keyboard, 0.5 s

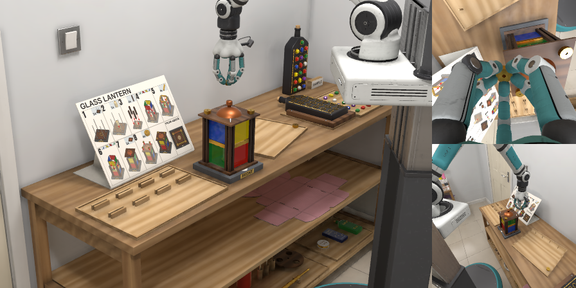R 48 693 2197, 0 100 0, -30 0 -95, 19, tips 0 -17 146, 17 -6 146, 11 14 146, -10 14 145, -17 -5 146. Base. Camera 988, 0 39 92, 100 -1 0

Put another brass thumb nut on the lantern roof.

> d2 f6 s23 q45 x15
